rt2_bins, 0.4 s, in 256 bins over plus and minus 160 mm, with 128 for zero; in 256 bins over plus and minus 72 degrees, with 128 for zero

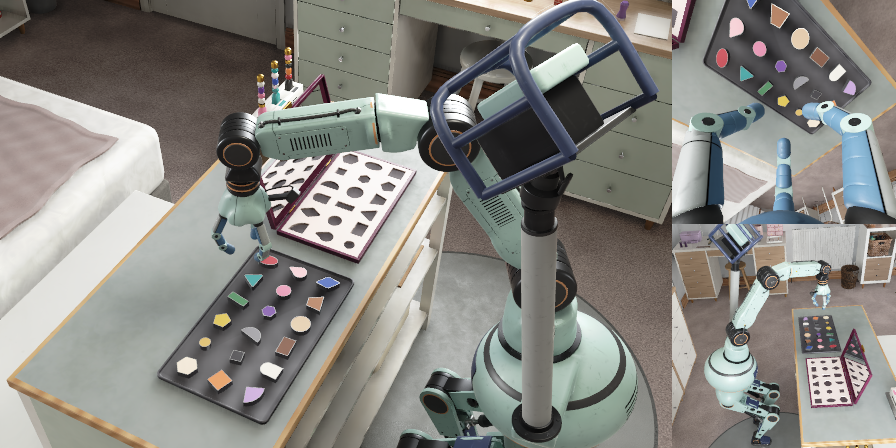R 482 213 232, 1 0 -100, -13 99 0, 49, tips 0 -33 146, 28 16 146, -28 16 146. Base. Camera -97 1076 1272, 30 -66 -69, -90 -44 2

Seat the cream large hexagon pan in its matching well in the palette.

0 150 196 81 128 128 131 164 128 128 128 128 128 128 128 128 128 128 128 128
